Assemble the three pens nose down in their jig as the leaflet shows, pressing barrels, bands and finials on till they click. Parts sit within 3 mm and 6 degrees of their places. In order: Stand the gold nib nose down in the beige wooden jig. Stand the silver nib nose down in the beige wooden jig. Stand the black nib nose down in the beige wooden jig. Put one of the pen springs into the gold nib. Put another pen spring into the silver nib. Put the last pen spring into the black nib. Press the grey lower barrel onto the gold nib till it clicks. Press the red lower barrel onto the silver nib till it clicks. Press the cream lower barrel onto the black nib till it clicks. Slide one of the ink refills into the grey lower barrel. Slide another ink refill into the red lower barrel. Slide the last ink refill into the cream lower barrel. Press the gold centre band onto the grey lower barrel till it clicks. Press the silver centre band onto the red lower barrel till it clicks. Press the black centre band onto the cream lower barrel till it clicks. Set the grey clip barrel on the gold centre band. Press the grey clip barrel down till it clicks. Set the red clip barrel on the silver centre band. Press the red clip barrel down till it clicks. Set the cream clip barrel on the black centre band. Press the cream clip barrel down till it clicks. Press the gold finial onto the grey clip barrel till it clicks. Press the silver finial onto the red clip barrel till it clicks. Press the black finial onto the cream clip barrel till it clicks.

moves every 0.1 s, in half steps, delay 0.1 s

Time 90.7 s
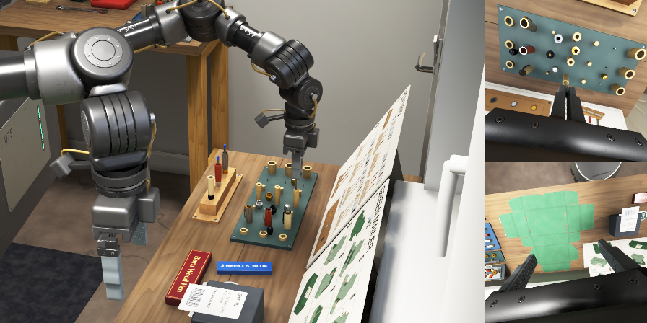C530 R462666456500600500514500599110e399601457 L532736633500600500526500597005e479647661

L500460500
L499442501
L497432500
L487422499
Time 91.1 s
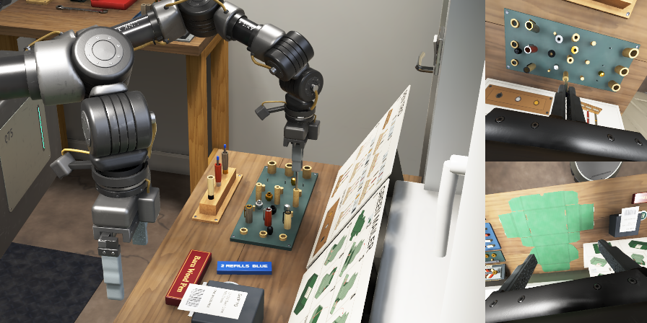C530 R462666456500600500514500599110e399601457 L532726633500600500526500597005e477642660

L472418497
L442428498e463442537
L412446497e453444555
L393468494e452458568
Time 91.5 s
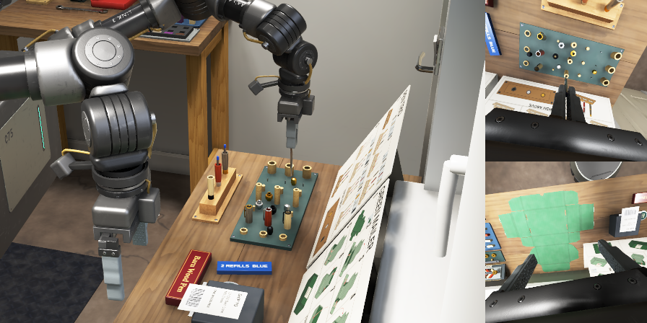C530 R462666456500600500514500599110e399601457 L524713633500600500526500597005e470631667

L387486494e457476568
L387498494
L388502492
L394504492
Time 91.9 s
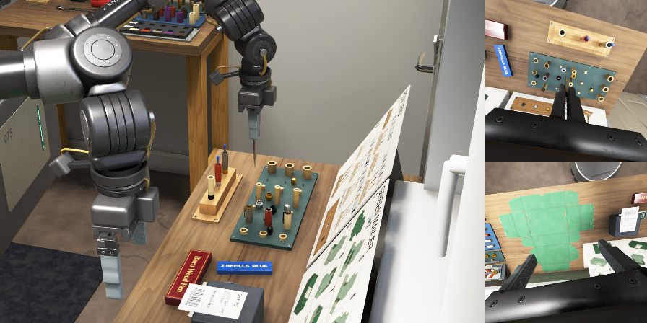C530 R462666456500600500514500599110e399601457 L502710632501600500526500597005e462627680

L401508494e476496535
L422512495
L449514497
L475512497
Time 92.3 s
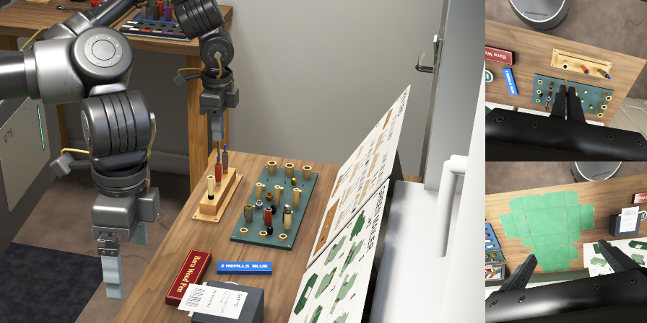C530 R462666456500600500514500599110e399601457 L484711631501600500526500597005e458627686

hold
hold
hold
hold
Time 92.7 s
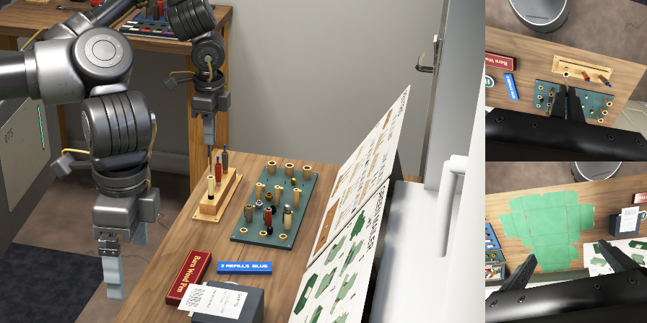C530 R462666456500600500514500599110e399601457 L482712631500600500526500597005e458627686

L500514500501500501500
L500528500503500503500
L500542500
L500548500
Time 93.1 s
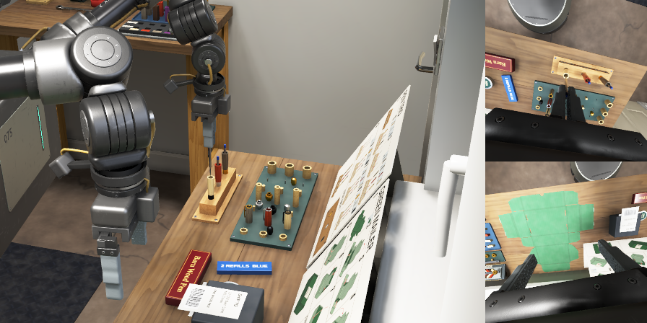C530 R462666456500600500514500599110e399601457 L482716631499600501526499597005e461630685

L500548500
L499544501
L499538501
L500534500
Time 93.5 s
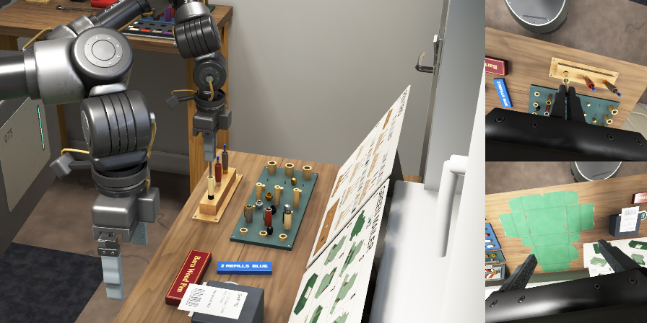C530 R462666456500600500514500599110e399601457 L482726631498600501526499597005e464636685

L500532500e510516496
L500532500e509514497
L500526500
L500520500
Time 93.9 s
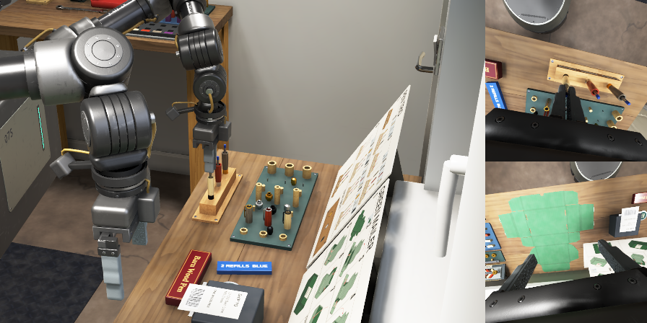C530 R462666456500600500514500599110e399601457 L482732631498600501526499597005e466639684

hold
hold
hold
hold
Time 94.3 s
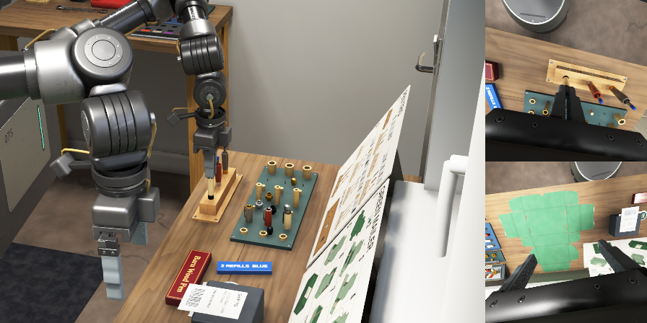C530 R462666456500600500514500599110e399601457 L482734631499600501526499597005e467640684

L500500500500500500510
hold
hold
hold
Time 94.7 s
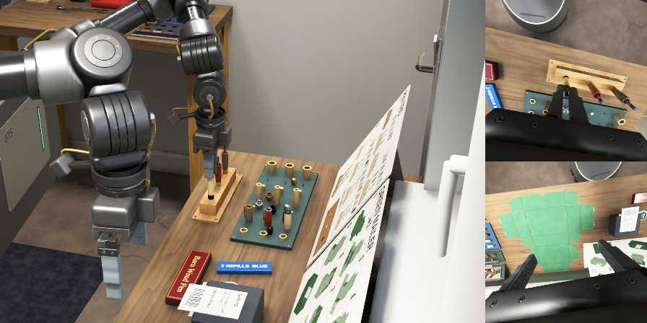C530 R462666456500600500514500599110e399601457 L482734631499600501526499597015e467640684

L497496500
L497478500
L504460501500500500504
L530448507499500499500
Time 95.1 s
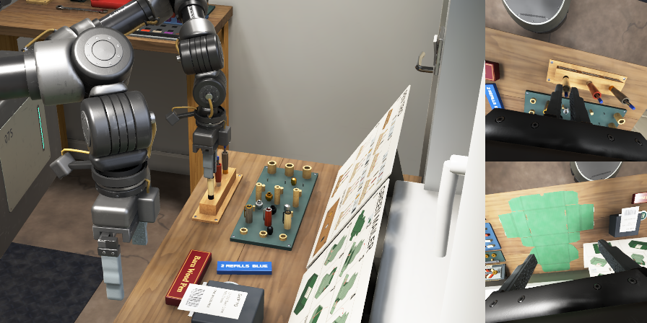C530 R462666456500600500514500599110e399601457 L482731631498600501526500597019e465638684

L556454514
L585484520e504494490
L600516525e520512477
L612536527e528526472
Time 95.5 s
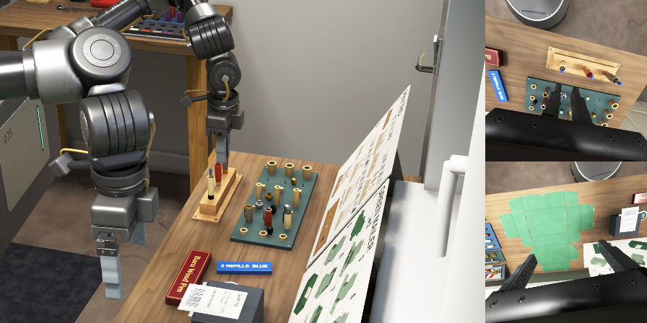C530 R462666456500600500514500599110e399601457 L497726634499600500526500597019e466636683

L609542527500500497503e533534468
L586554522e531540472
L559566514e528544478
L531566509
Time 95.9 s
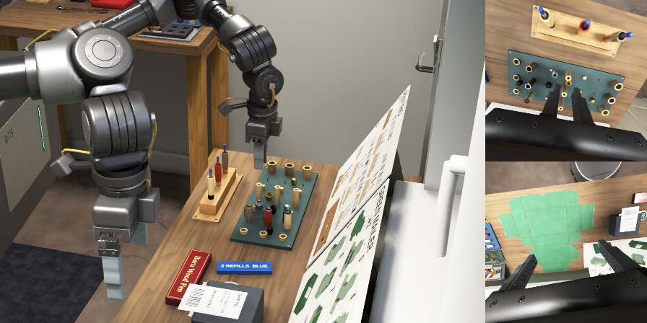C530 R462666456500600500514500599110e399601457 L515736638499600500526500597022e472644677

L511554503
L500532500
hold
hold
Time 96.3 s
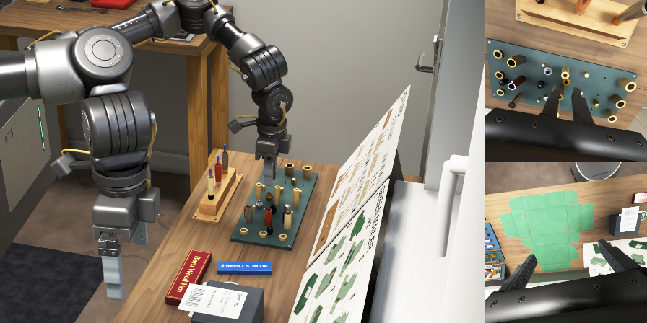C530 R462666456500600500514500599110e399601457 L516744639500600500526500597022e474649676

L500498500
hold
L500510500
L500526500
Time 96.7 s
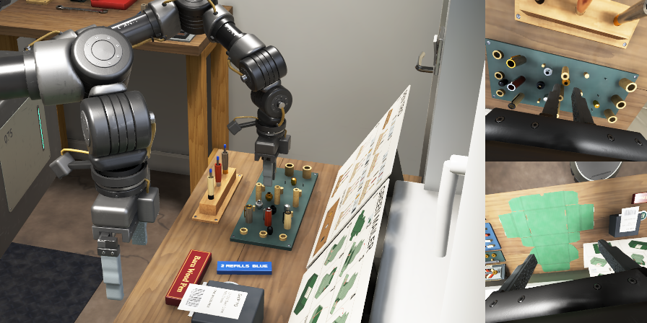C530 R462666456500600500514500599110e399601457 L516743639500600500526500597022e474649676

L500538500e508536503
L501542499e508544506
L500534500e507542507
L500518500e503522506
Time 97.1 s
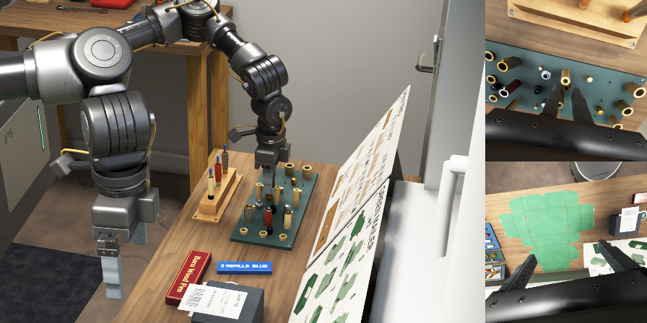C530 R462666456500600500514500599110e399601457 L516751639500600500526500597022e476657677

L500506500e500506503
hold
hold
hold
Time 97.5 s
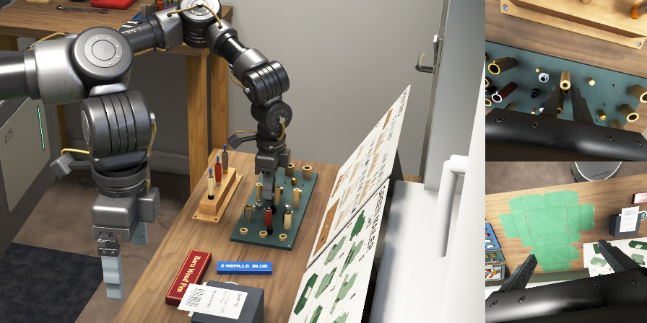C530 R462666456500600500514500599110e399601457 L516752639500600500526500597022e476657677

L500500500500500500478
hold
hold
hold
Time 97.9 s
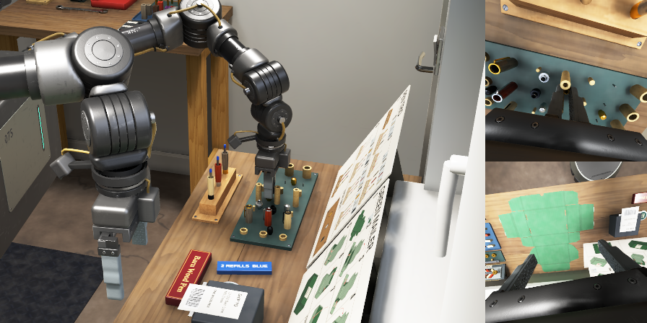C530 R462666456500600500514500599110e399601457 L516752639500600500526500597009e476657677

L499490501
L499470501
L499442501
L497414503
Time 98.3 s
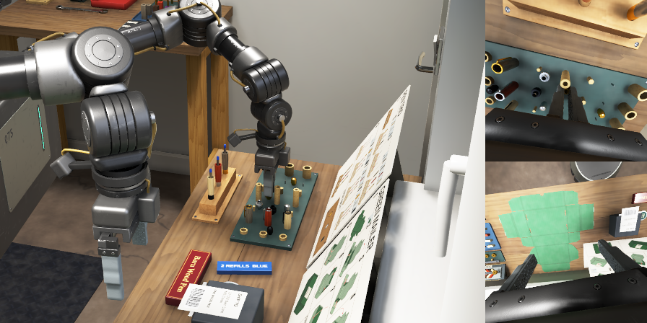C530 R462666456500600500514500599110e399601457 L516747639500600500526500597009e475654678

L482406513
L456414532e457446548
L435430551e443442562
L423444562e433448572
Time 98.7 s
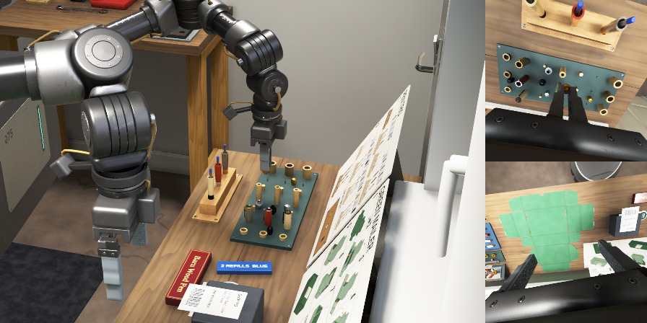C530 R462666456500600500514500599110e399601457 L509730644501600500526500597009e467643686

L418452565e430466575
L418458562e430482575
L433470552e440492562
L452488539
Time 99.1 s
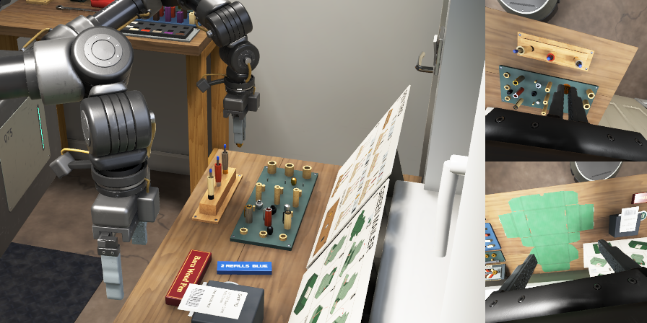C530 R462666456500600500514500599110e399601457 L495721655501600500526500597009e453638701

L472502522
L487504510
hold
hold
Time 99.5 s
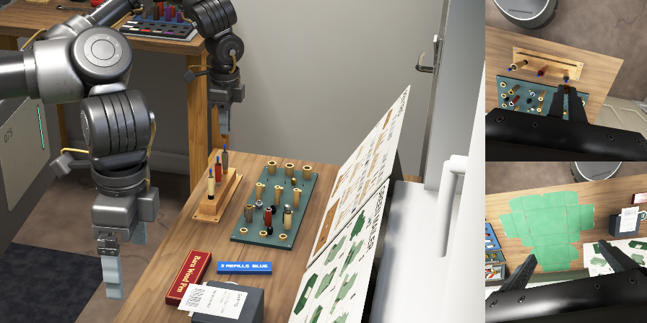C530 R462666456500600500514500599110e399601457 L490721660500600500526500597009e450639704

hold
L500514500
L501526499
L501528499
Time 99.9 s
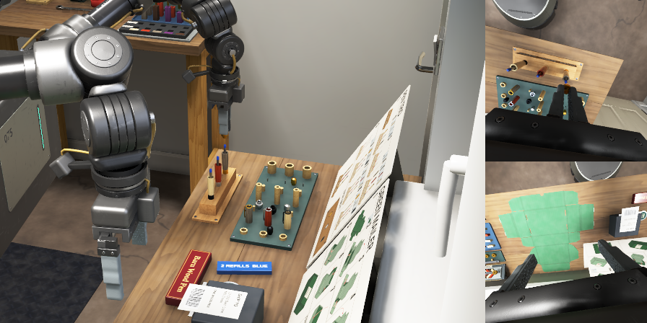C530 R462666456500600500514500599110e399601457 L490724660500600500526500597009e451640704

L500522497
L499518499
L499516501
L499510501
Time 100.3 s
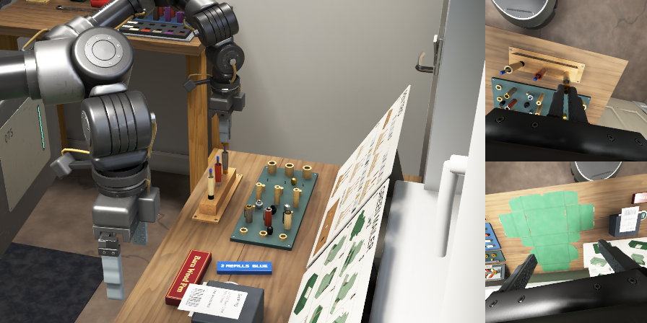C530 R462666456500600500514500599110e399601457 L490727659500600500526500597009e452643704

hold
hold
hold
L500508500
L500518500
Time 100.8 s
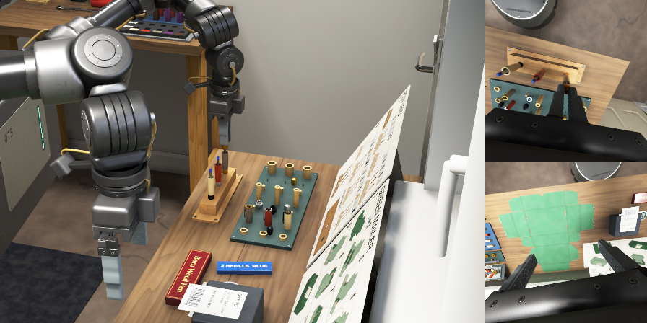C530 R462666456500600500514500599110e399601457 L490728659500600500526500597009e452643704

L500520500
L500516500
L500512500
L500512500
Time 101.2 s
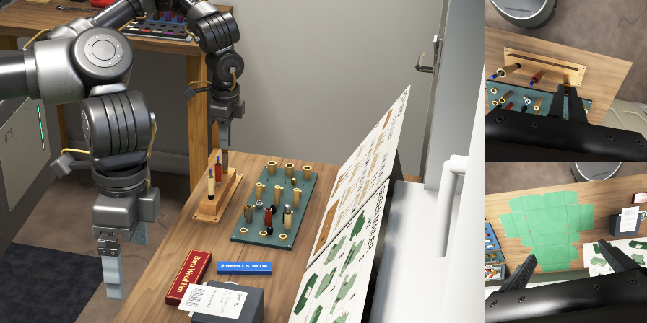C530 R462666456500600500514500599110e399601457 L490732659500600500526500597009e453645704

L501514501
L500516503
L499522504
L500528506
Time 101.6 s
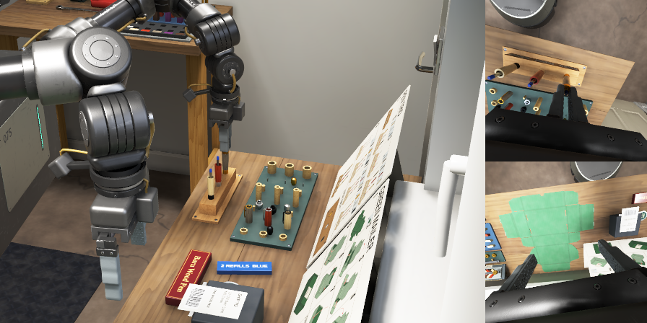C530 R461666456500600500514500599110e399601457 L490733659501600500526500597009e453646704

L500528506
hold
hold
L499516504
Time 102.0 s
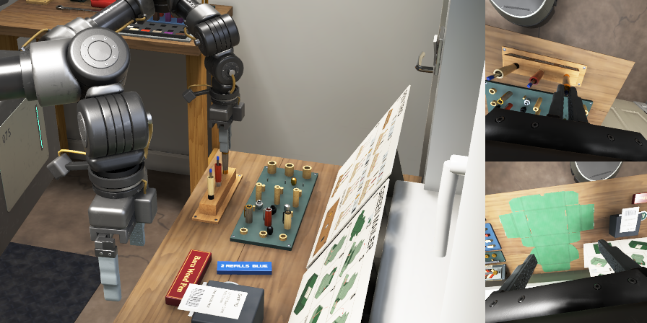C530 R461666455500600500514500599110e399601457 L490733659501600500526500597009e453646704

L500508503e499496499
L500498503e497490497
L499492501
L499490499
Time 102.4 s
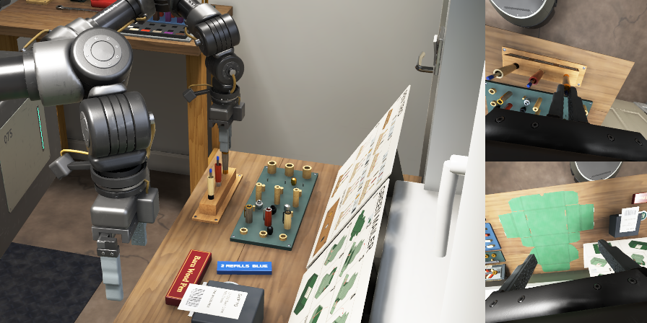C530 R462666456500600500514500599110e399601457 L490733660500600500526500597009e453645704

hold
hold
hold
hold
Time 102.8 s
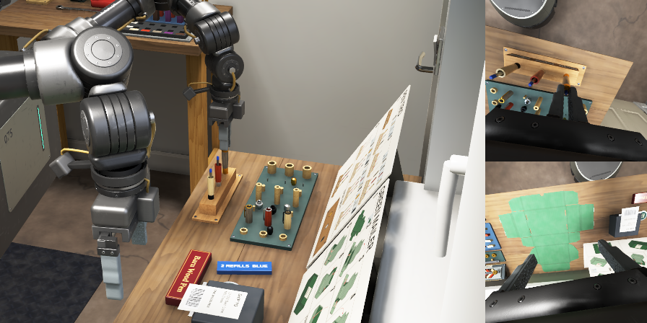C530 R462666456500600500514500599110e399601457 L490732659500600500526500597009e453644704

L500504500
L500506500
L500506500
L500504500500500500510
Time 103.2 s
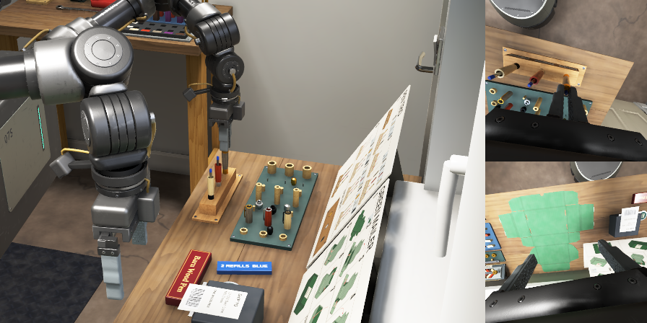C530 R462666456500600500514500599110e399601457 L490733659500600500526500597009e453645704

hold
hold
hold
L500496500
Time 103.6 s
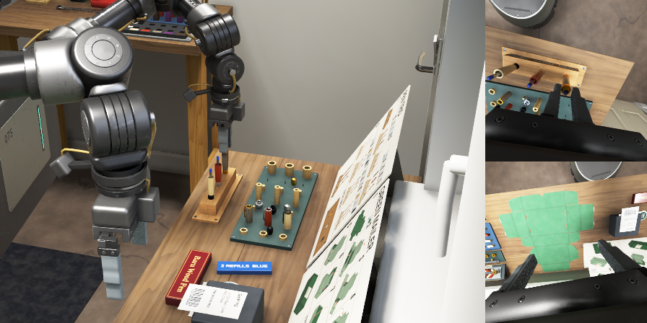C530 R462666456500600500514500599110e399601457 L490733659500600500526500597019e453645704

L500480500500498500500
L503464494500494500500
L521460468500482500500
L543470438500474500500
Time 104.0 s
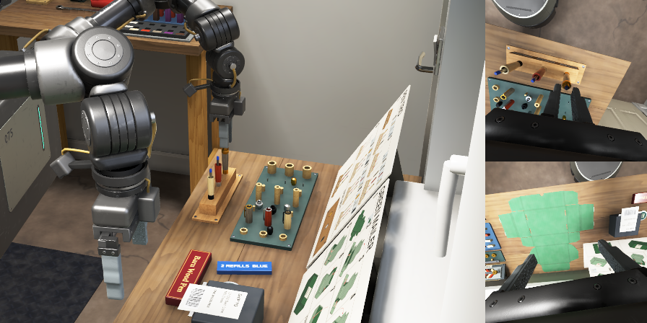C530 R462666456500600500514500599110e399601457 L493726656500600500518500598019e453642702

L561484414500476500500
L566496407500484500500e564486408
L567502406500488500500e561490403
L561510414500488500500e554500407
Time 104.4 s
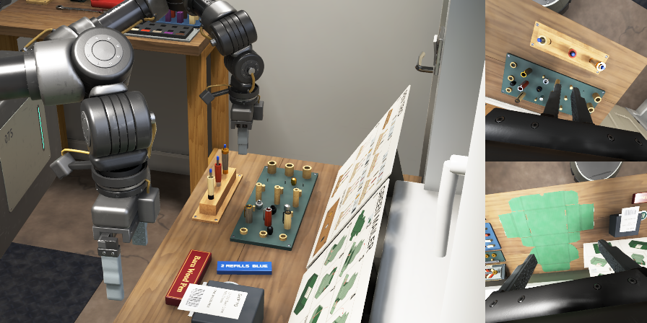C530 R462666456500600500514500599110e399601457 L504725639500600500507500600019e466639684

L546536435499488499500e546520430
L528562461499490499500
L513578485499494499500
L504578496
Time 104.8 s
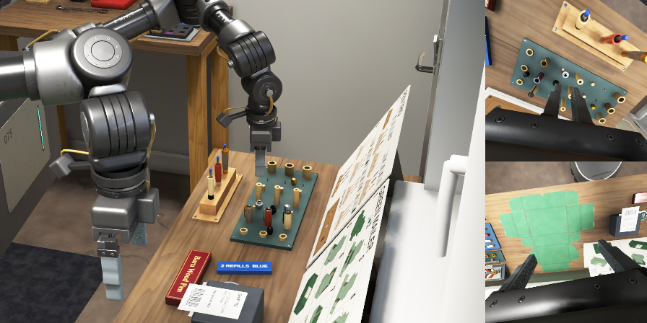C530 R462666456500600500514500599110e399601457 L511736630500600500500500600019e474645674

L500564500
L499550501
L499528501
hold
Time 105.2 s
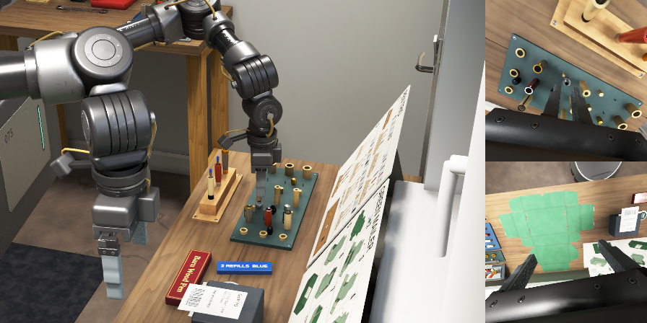C530 R462666456500600500514500599110e399601457 L511747630500600500500500600019e476652674

L500500500
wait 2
L500510500
L500522500
L499528501e507528499
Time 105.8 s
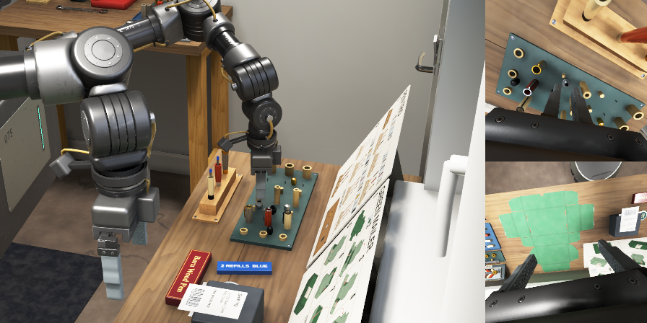C530 R462666456500600500514500599110e399601457 L511748630500600500500500600019e476653674

L500524500e506530503
L500518500500498500500
hold
hold
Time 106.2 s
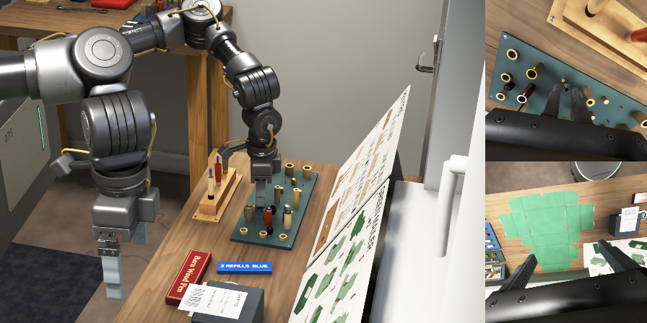C530 R462666456500600500514500599110e399601457 L511752630500600500500500600019e477658674

L500500500
L500500500500500500481
hold
hold
hold
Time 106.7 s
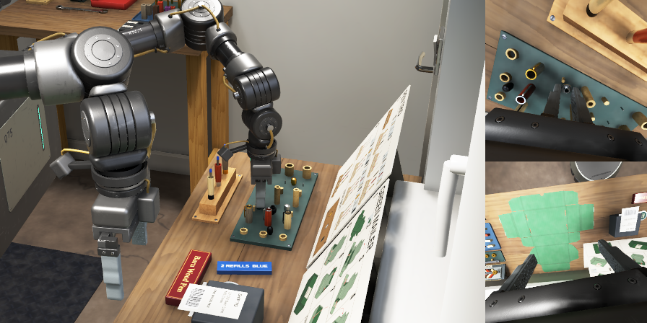C530 R462666456500600500514500599110e399601457 L511752630500600500500500600012e477658674

hold
hold
L500488500
L499468501500502500500
L499440501500504500500
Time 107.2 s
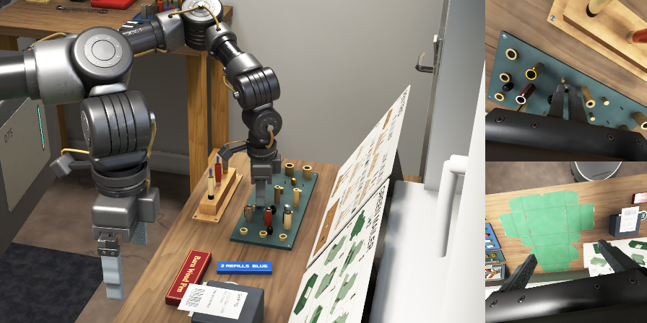C530 R462666456500600500514500599110e399601457 L511751630500600500500500600009e477656674

L494414503500506500500
L489396506500510500500e476432510
L479390513500512500500e466416511
L462398524501516501500e455416525
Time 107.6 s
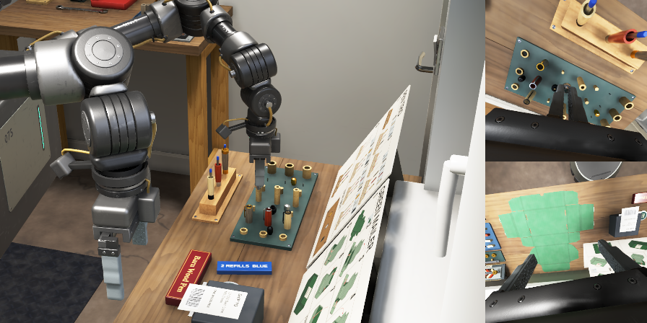C530 R462666456500600500514500599110e399601457 L510733631500600500505500600009e472643677

L439418538501518501500e446436548
L421448548501520501500e443464568
L412480556500522500500e443490579
L422504549499518501500e454506568
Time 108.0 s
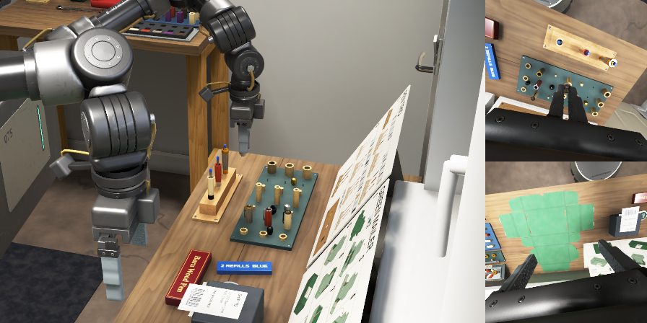C530 R462666456500600500514500599110e399601457 L495719640501600500520500598009e461634689

L443516536500512503500
L466516520501506501500
L487510507
hold
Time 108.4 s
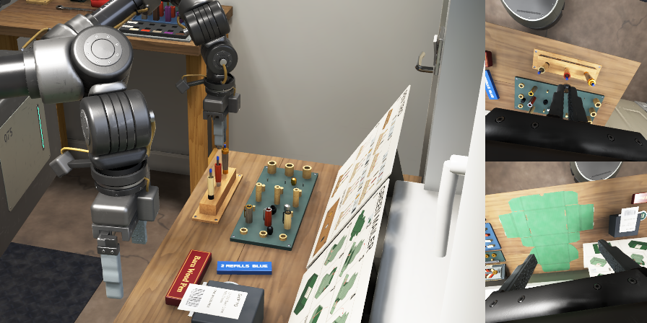C530 R462666456500600500514500599110e399601457 L487721645500600500525500597009e456636696

L500500500
hold
hold
hold
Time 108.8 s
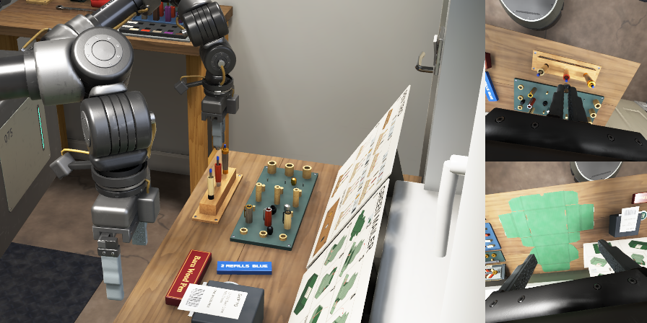C530 R462666456500600500514500599110e399601457 L487721645500600500525500597009e456636696

L500514500
L500526500
L500528500
L500520500
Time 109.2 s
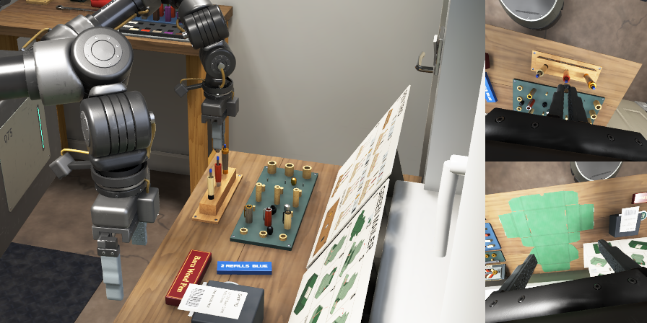C530 R462666456500600500514500599110e399601457 L487724645500600500525500597009e458639696

L500518500
L500516500
L500510500
hold
